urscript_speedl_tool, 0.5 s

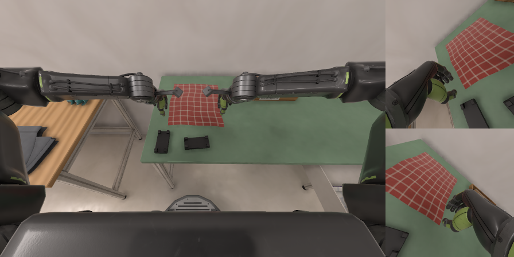R 129 426 407, -1 100 1, 0 -1 100, 26, tips 15 26 124, 21 67 126, 4 67 125, -13 68 122, -27 70 109. L -131 429 405, 0 100 -1, 0 -1 -100, 26, tips 15 -26 124, 21 -67 125, 4 -67 126, -13 -68 122, -28 -70 109. Base. Head 0 55. Camera 1406, 0 82 58, 100 0 0

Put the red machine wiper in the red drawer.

speedl(in_tool([-0.012, 0.013, 0.030, 0.00, 0.00, 0.00]), a=5) # right
rq_move(186) # right
set_thumb([0.000, 0.000, 0.000]) # right
set_index([0.000, 0.000, 0.000]) # right
set_middle([0.000, 0.000, 0.000]) # right
set_ring([0.000, 0.000, 0.000]) # right
set_little([0.000, 0.000, 0.000]) # right
speedl(in_tool([0.011, -0.024, 0.030, 0.00, 0.00, 0.00]), a=5) # left
rq_move(185) # left
set_thumb([0.000, 0.000, 0.000]) # left
set_index([0.000, 0.000, 0.000]) # left
set_middle([0.000, 0.000, 0.000]) # left
set_ring([0.000, 0.000, 0.000]) # left
set_little([0.000, 0.000, 0.000]) # left
set_base([0.000, 0.000, 0.000])
set_head([0.00, 0.00])
